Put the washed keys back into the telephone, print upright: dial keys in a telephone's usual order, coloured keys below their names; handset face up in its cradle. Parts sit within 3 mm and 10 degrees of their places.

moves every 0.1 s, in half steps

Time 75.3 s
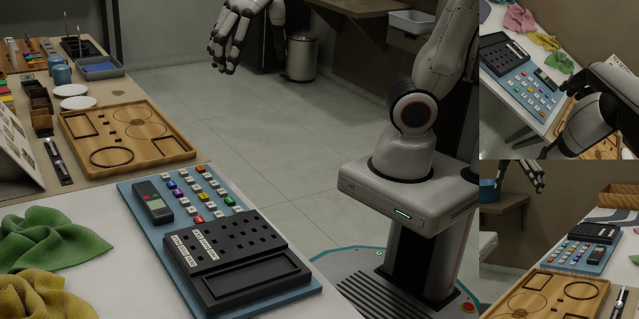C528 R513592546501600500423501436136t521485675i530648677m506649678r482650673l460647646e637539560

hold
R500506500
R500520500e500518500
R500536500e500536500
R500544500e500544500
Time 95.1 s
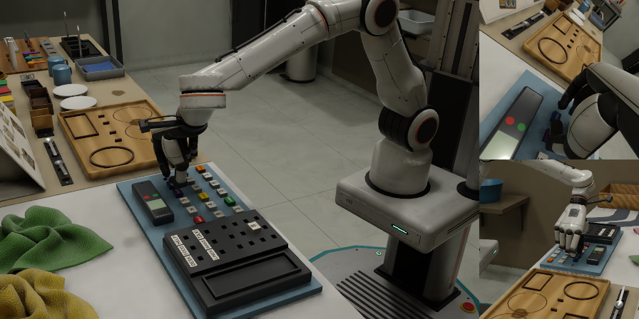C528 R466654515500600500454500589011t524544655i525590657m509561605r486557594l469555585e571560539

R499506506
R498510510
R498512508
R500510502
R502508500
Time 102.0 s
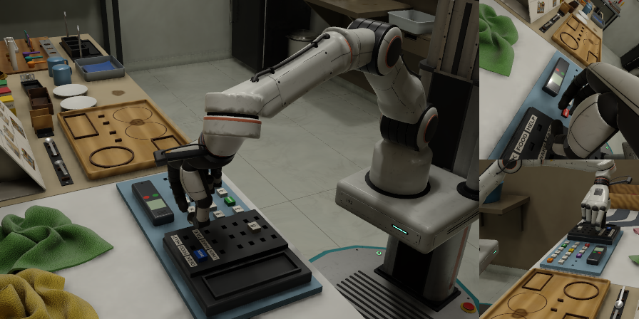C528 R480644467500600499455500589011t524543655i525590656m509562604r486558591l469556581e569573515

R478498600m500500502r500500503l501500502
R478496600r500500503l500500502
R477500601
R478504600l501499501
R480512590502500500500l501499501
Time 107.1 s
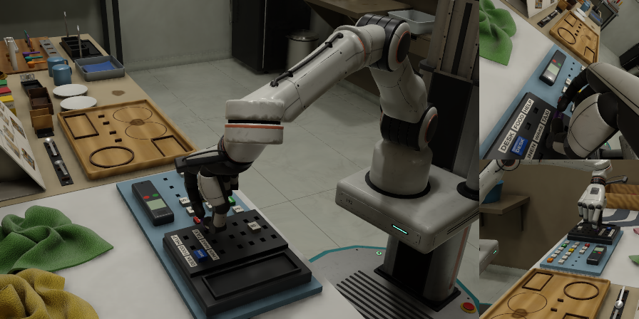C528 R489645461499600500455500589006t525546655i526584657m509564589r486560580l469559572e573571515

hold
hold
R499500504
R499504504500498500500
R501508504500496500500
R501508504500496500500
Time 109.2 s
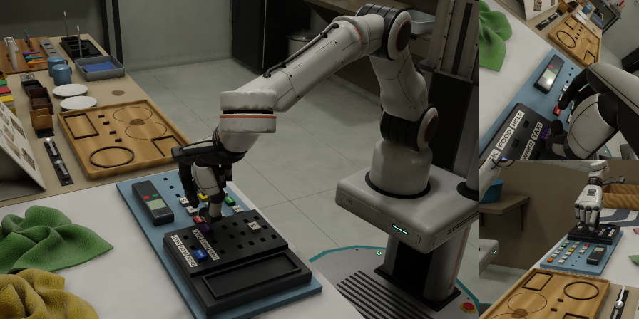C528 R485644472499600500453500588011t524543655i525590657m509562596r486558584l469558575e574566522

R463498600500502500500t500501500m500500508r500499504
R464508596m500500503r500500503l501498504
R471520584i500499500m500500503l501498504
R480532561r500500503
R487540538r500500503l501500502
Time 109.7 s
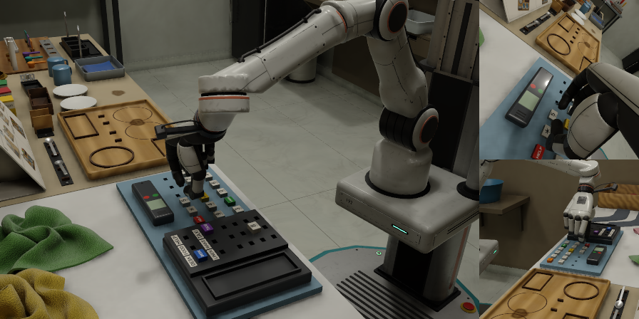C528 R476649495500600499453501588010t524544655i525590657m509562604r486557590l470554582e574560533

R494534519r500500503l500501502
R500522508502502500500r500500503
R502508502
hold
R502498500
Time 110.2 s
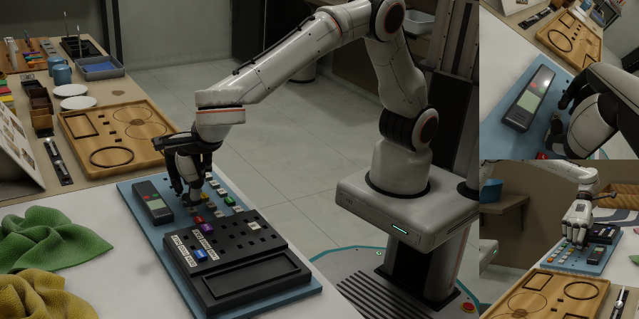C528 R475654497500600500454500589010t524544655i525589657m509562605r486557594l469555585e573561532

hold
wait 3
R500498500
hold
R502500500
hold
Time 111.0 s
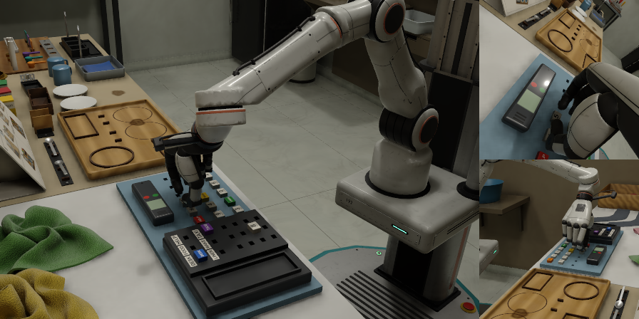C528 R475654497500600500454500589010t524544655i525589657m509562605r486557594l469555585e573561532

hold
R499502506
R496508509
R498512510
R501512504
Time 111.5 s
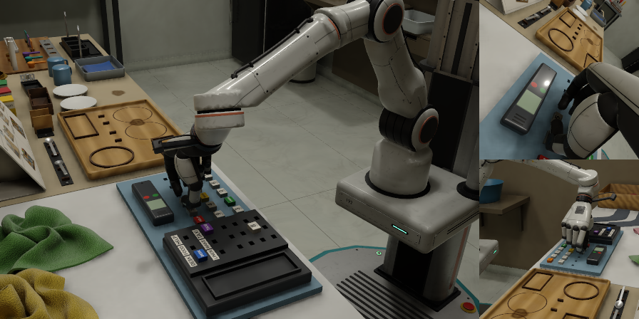C528 R474656498500600500454500589010t524544655i525589657m509562605r486557594l469555585e572561532

R502506500
R502504500
hold
Rt500505500i501495500
hold
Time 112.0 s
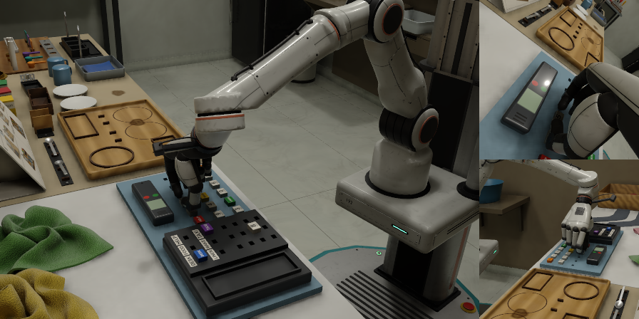C528 R475657498500600500454500589006t525546655i525587657m509562605r486557594l469555585e572562532

Ri501494500
Rt500498500i500499500
Rt500500498i500497498r500500499l501500499
Rt500503497i500496497m500500496r500500496l501501497
Rt501504498i501495497l501501496
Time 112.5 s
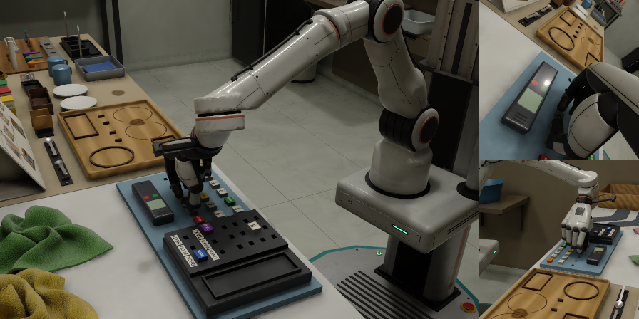C528 R475657498500600500454500589006t524546654i525585656m509562603r486557592l470556583e572562532

Rt501506498i501494498m500500495r500500496
R500490502m500500495r500500496l501501496
R500476502r500500496
R507458495i501494497m500500496r500501496l501501497
R516440483m500500496r500501496l500501497
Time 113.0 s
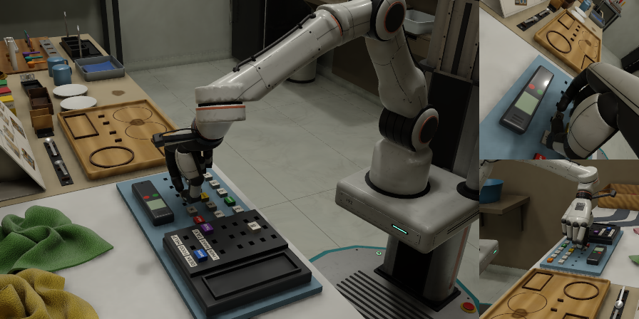C528 R476651497500600500454500589005t525546654i525584657m509562596r486558586l470557577e573561533

R528434465
R544446449m500500496r500501496l500501497
R556466433m500501496r499501496l500501497
R562482426
R564492424m500502498r499502498l500501498
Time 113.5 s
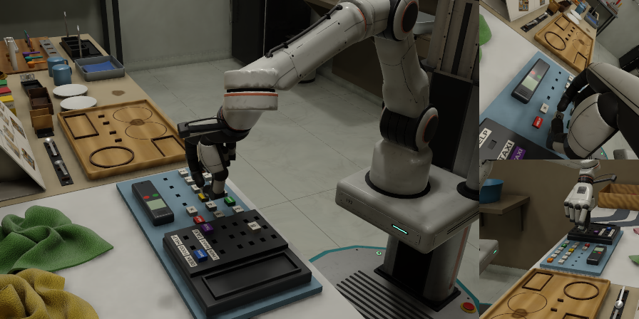C528 R487641483499600500454500589006t525546654i525584657m509563590r486559581l469559573e578560529

R564498426
R561500428
R555502437
R545506447
R536514459
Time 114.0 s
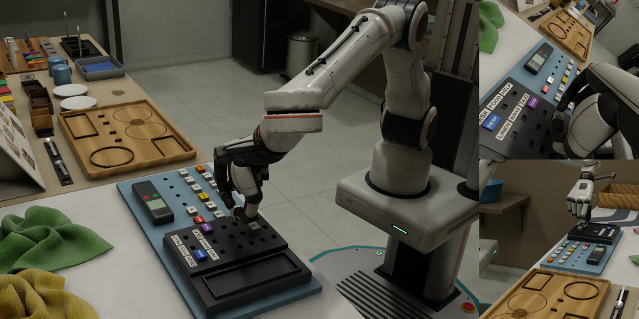C528 R504641463499600501454499589007t525546654i525584657m509564590r485560580l469560572e582563521

R522518474
R513518489
R502512498
hold
hold
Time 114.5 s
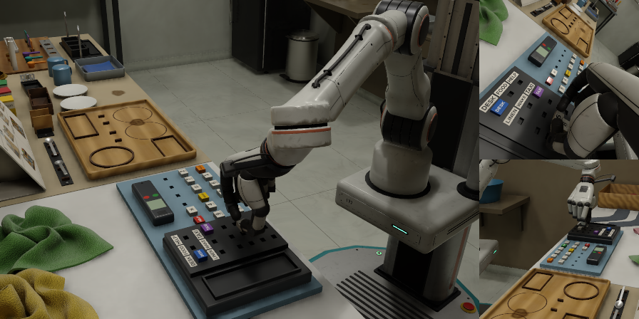C528 R506645460500600500454500589007t525546654i525584657m509564590r485560580l469560572e582564518

R502498502
hold
R502500502
R500504502
R500506502500502500500
R502508502
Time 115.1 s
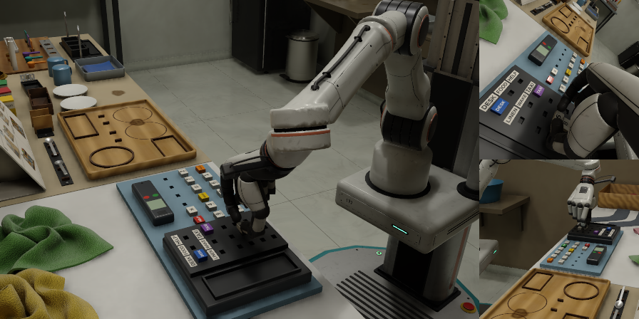C528 R506646460500600500455500589007t525546654i525584657m509564590r485560580l469560572e582564518

R502508502
R502508502
R500508502
R500506502
hold
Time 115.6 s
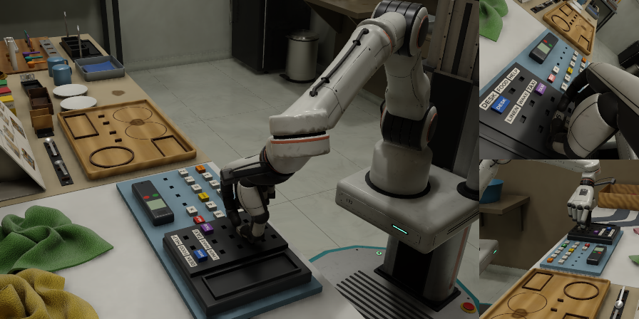C528 R506649460500600500455500589007t525546654i525584657m509564590r485560580l469560572e581565518

R502500502
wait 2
Rt500503499i501497499
R502498502t499500500i500499500
R502496502t500499500i500501500
R499494504t500498500i499502500
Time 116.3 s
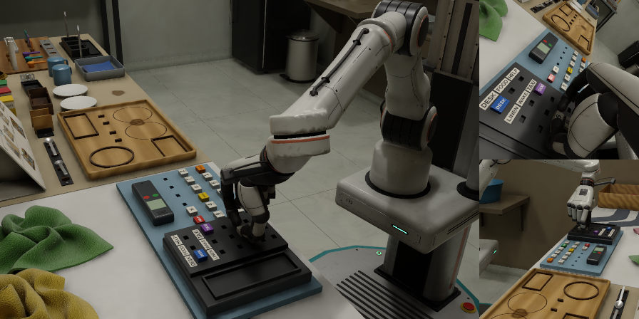C528 R506648460500600500455500589007t525546655i525584657m509564590r485560580l469560572e581564518

R494482507t500497500i499503500
R486472515t500498500i499504500m500499506r500499502l501497503
R466476540m500499508r500498509l500498504
R445486563m499500508l501497508
R431494577t500501500m499500508r500499505l500500505
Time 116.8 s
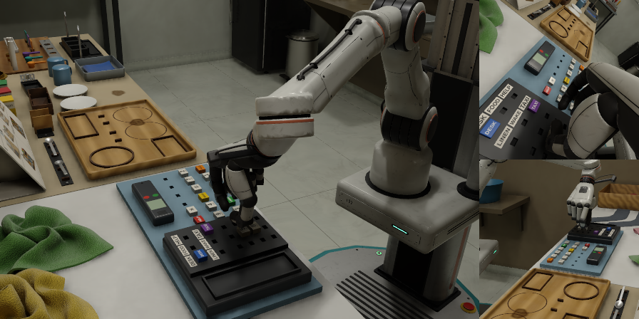C528 R499644468500600500455500589011t525543654i525589657m509563597r486558587l469557577e580563522

R429500578m500499507r500500503l501499503
R432508575500498502500m500498506r500500503l500500502
R438520568m500500503l500500502
R458532548m500500502r500500503l500500502
R475540531r500500503l501500502
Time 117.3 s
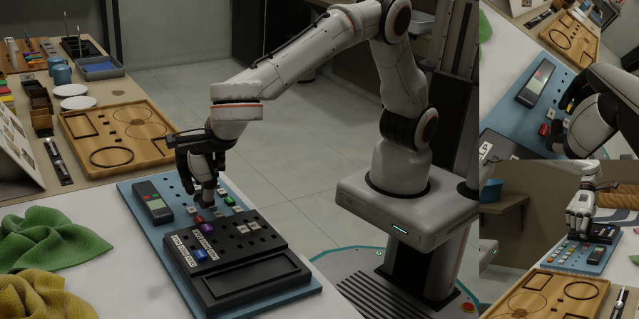C528 R481648486500600499454501589010t525544654i525590657m509562604r486558591l469557582e575562529

R489534514r500499502l501500502
R497524505l501500502
Rl501499501
Rl501499501
hold
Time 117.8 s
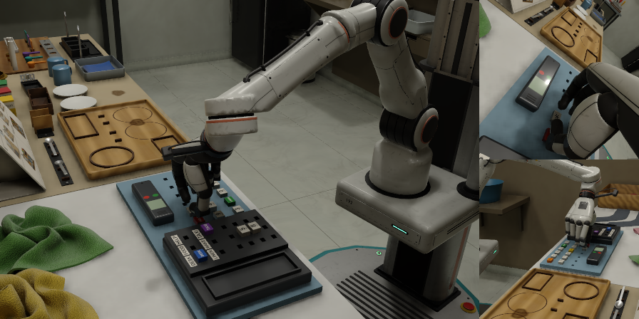C528 R480654488500600500454500589010t525544654i525590657m509561605r486557594l470556584e573562529

hold
R499506506
R495510511
R496512509
R499510504
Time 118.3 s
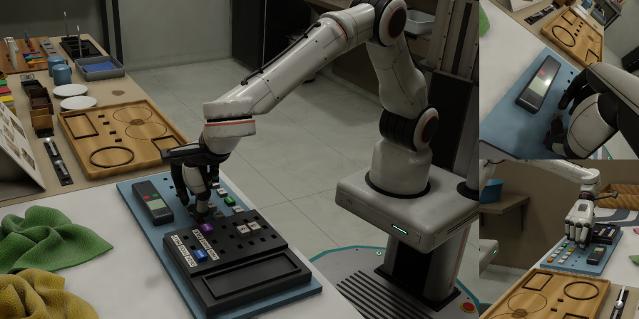C528 R479656490500600500454500589010t525544654i525590657m509561605r486557594l470555584e573562529

R502508502
hold
R502500500
Rt500502500i501497500
Rt500504500i501494500
Rt500504500
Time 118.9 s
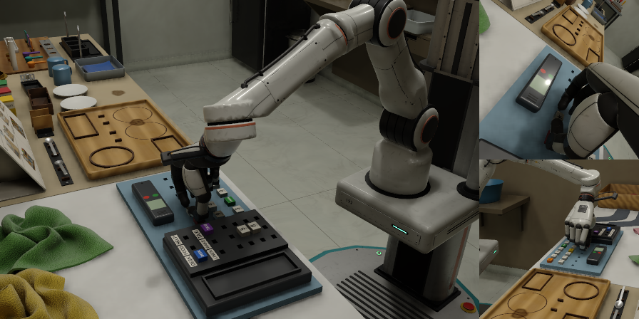C528 R479657489500600500454500589007t525546654i525587657m509562605r486557594l470555584e573563529

Ri500494499
Rt500499500i500499499
Rt500501498i500497498m500500499r500500499l500500499
Rt500504497i501495497m500499495r500500496l500500496
Rt501506498i501495498l501500496
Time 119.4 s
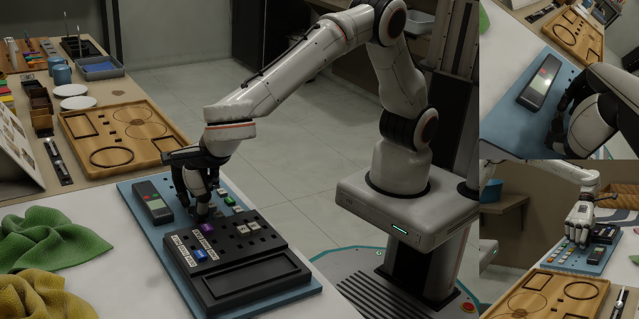C528 R479657489500600500454500589005t524546654i525585656m509561604r486557592l470555583e573563529

R502496502i501494498m500500495r500500496l501501496
R502484502m500500495r500500496l501501496
R502466500t500506497r500501496
R514446491t500507497m500500496r500501496l500501497
R530434478i501494497m500500496r500501496l500501497
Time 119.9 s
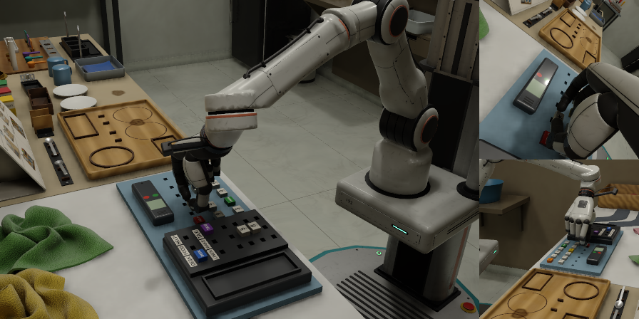C528 R480653489500600500454500589005t525546655i525584657m509561596r486557586l470557577e575561530

R552442462
R569458450m500501496r500501496l500501497
R579474442
R581486440
R581496440m500502498r499502498l500501499
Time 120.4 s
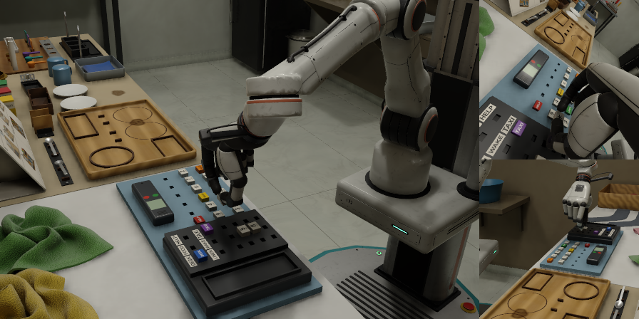C528 R498640475499600500454499589005t524546655i525584657m509562591r486558581l469558573e583559528

R581500440
R578502444
R569504450r500502499
R556510461
R541516472
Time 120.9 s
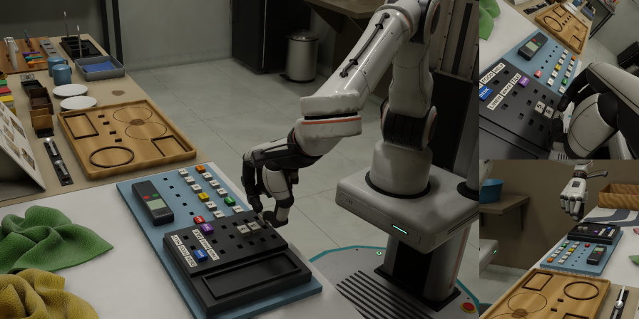C528 R517641461498600500454499589006t524546655i525584657m509564589r486561580l469559573e588559522

R524518485
R512518494498500498500
R502510500
hold
hold
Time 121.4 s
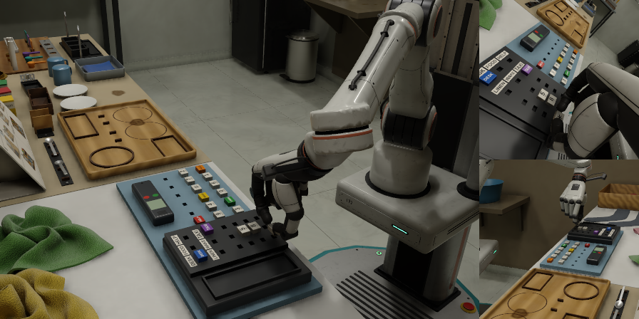C528 R520645458499600500454500589006t524546655i525584657m509564589r486561579l469559573e588560521

hold
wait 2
R502502502
R499506504500502500500
R499508504
R500506502
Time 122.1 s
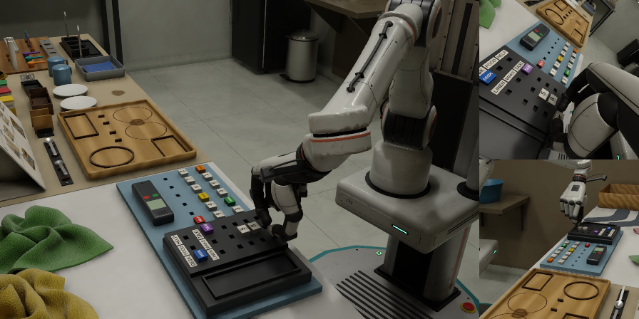C528 R520647458500600500455500589006t524546655i525584657m509564589r486561579l469559573e588561520

R502506502
R502508502
R502508502
R502504502
hold
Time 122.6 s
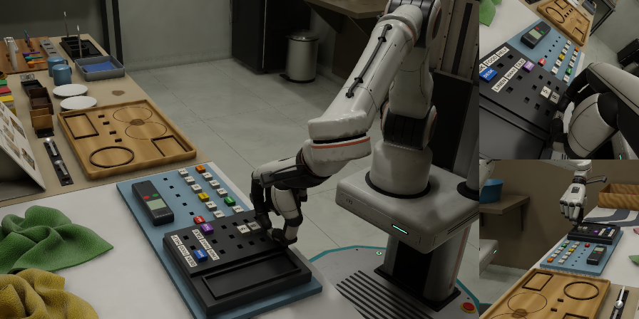C528 R520649458499600500455500589006t524546655i525584657m509564589r486561579l469559573e588561520

R500498502
hold
hold
hold
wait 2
Rt501503499i501497499
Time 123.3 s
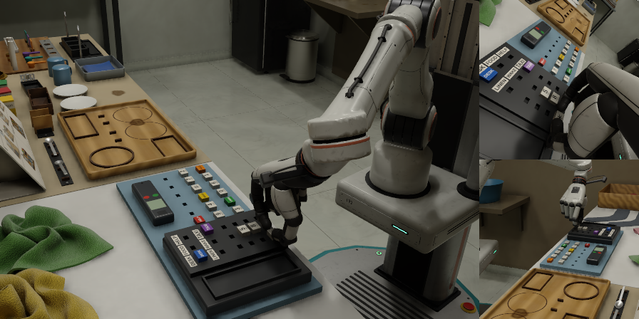C528 R520648458500600500455500589006t524546655i525584657m509564589r486561579l469559573e588561520

R502496502t500499500i500499500
Ri500501500
R502494502
R499488504
R499480506500496500500t500501500i500502500m500498506r500500504l500500503
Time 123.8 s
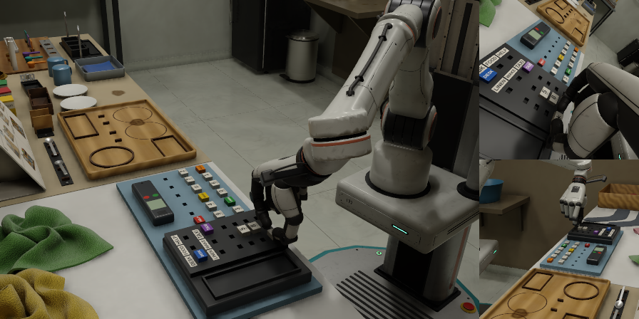C528 R520647458500600500455500589008t524545655i525585657m509564589r486561579l469559573e588561520

R495472511500482500500m500497510r500499506l500499505
R491470523498470500500m500497511r500497510l500498505
R484476542498464500500m500500509l501497507
R477486556500464502500m499501506r500500505l501498506
R472492561500464502500m500500503r500500503l501500504
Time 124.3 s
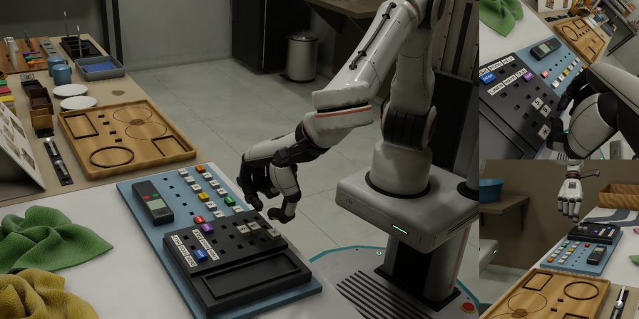C528 R517642466500600500433500574006t525546655i525587657m509561603r486558590l469556581e593553533

R471496563500464500500m500501502r500500503l501500502
R471496565500464502500l501500502
R471498565500462502500r500499502
R471498565500464502500l500499501
R471498567500464502500
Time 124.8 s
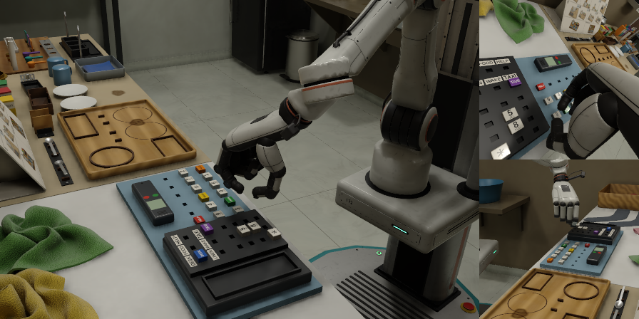C528 R508642483501600499411501546007t525546655i525587657m509562605r486558594l470556584e602548551

R471498565500464502500
R471500565500464502500
R471506563500464502500
R472510561499464504500
R474518554499464504500
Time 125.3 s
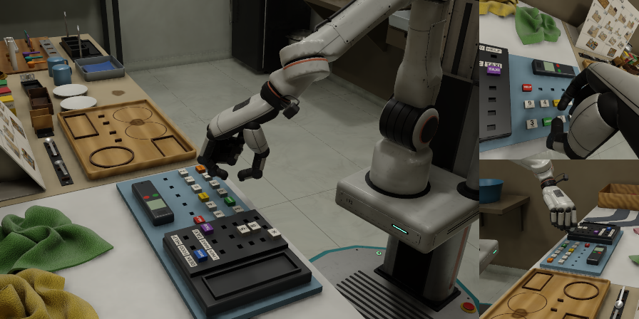C528 R500643500501600499401501511007t525546655i525587657m509562605r486557594l469555584e611546562

R477524546500464502500
R484530535500464502500
R488530524500464502500
R495526515500464502500
R496522509500466502500
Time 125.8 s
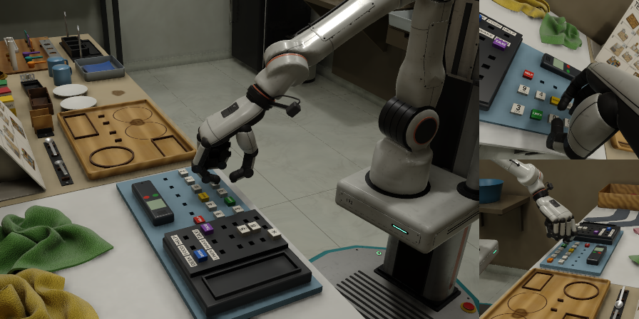C528 R497651508501600500403501476007t525546655i525587657m509562605r486557594l469555584e612546563

R497516505500468502500
R500510502500468500500
R500506502498476500500
hold
hold
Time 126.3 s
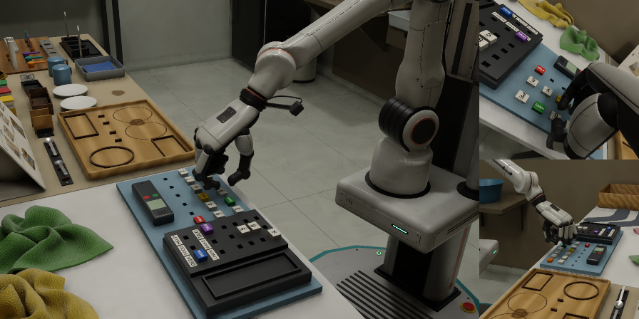C528 R496654509501600500411500454007t525546655i525587657m509562605r486557594l469555584e610546563

hold
R500500500
R498506498
R495514495
R497516497
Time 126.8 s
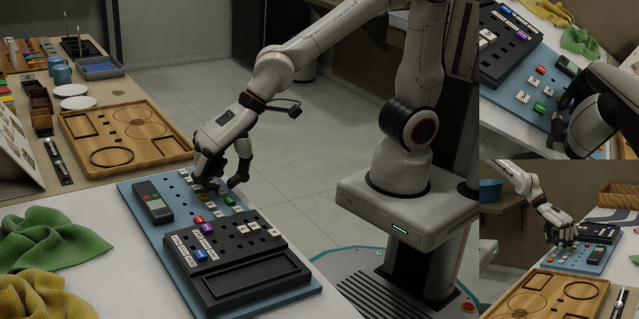C528 R496656508501600499411500454007t525546655i525587657m509562605r486557594l469555584e609546562

R498512500
R500506500
R502504500
hold
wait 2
Rt500505500i500494500
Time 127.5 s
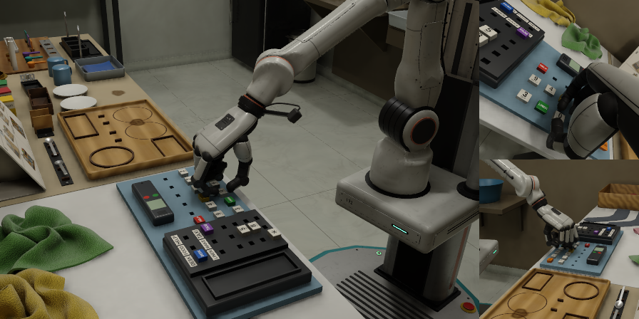C528 R495658508501600499411500454007t525546655i525587657m509562605r486557594l469555584e608546562

hold
hold
Rt500499500i500499499
Rt500501499i501497498r500500499
Rt500503498i501495497m500500496r500500496l501501497
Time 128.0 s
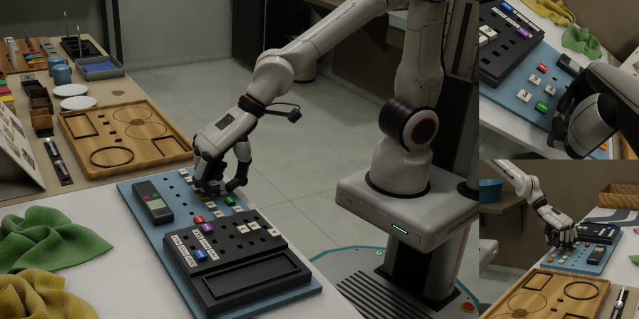C528 R495658508501600499411500454002t524549655i526583657m509562605r486557594l469555584e608546562

Rt501506497i501494497l501501496
Rm500500495r500500496
R500492500i501494497m500500495r500500496l501501496
R500478500r500500496
R505458495m500500496r500501496l501501497
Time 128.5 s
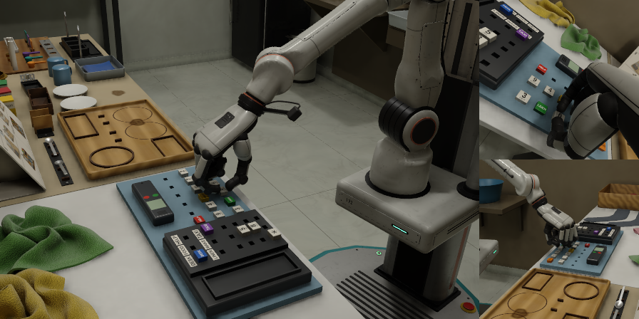C528 R495656508501600499411500454002t525549655i526582657m509562598r486557587l470557579e609546562

R510440484m500500496r500501496l500501497
R519436463
R532446440m500500496r499501496l500501497
R540462423m500500496r499501496l500501497
R544478416500500500500
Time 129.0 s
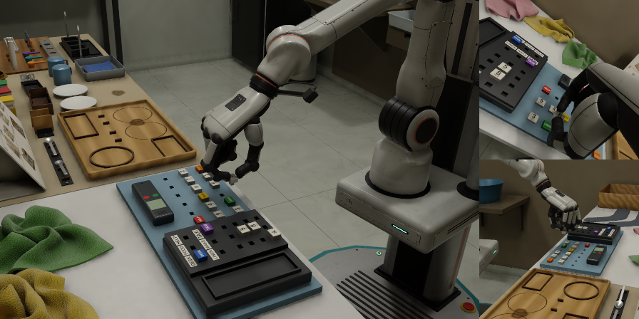C528 R502642496500600500411500454002t525549655i526582657m509562592r486559582l470559574e614546565

R544490414500502500500m500501497r500502498l500501498
R545498412
R543502419
R539502427
R532506440498502498500
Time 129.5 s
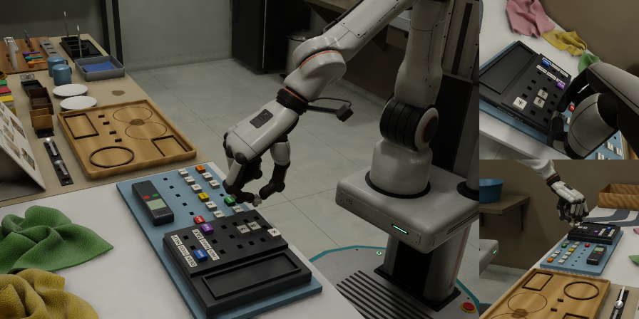C528 R513641473499600501410500456002t525549655i526582657m509563589r486560580l469560572e611546562

R525514452
R517518471498502500500
R507518487
R503510497
hold
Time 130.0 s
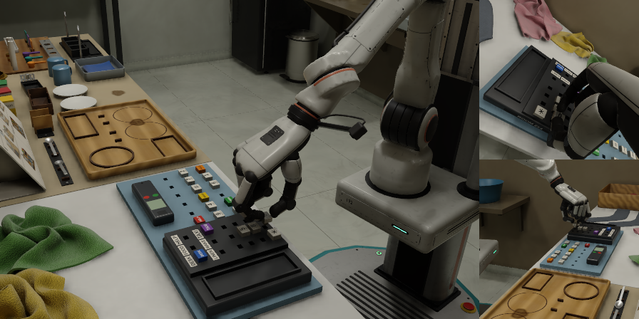C528 R517645465500600500410500457002t525549655i526582657m509563589r486560580l469560572e608546559

R502500502
hold
hold
R500500502
R500506502
R500508502
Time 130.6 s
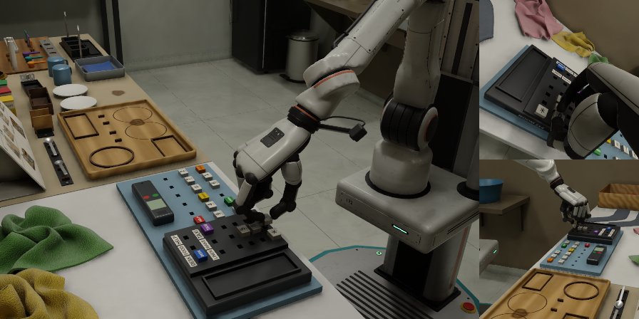C528 R517646465500600500410500457002t525549655i526582657m509563589r486560580l469560572e608546559

R500508502
R500506502
R500508502
R500506502
hold
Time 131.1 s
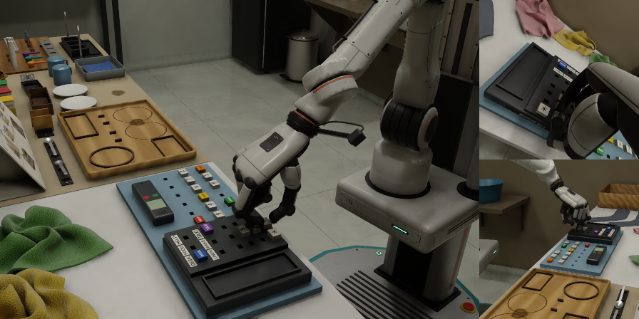C528 R517648466500600500410500457002t525549655i526582657m509563589r486560580l469560572e607546558

hold
Rt500505498i500496499
R500496500t500502499i500498499
Rt500499500i500501500
R500494502t500498500
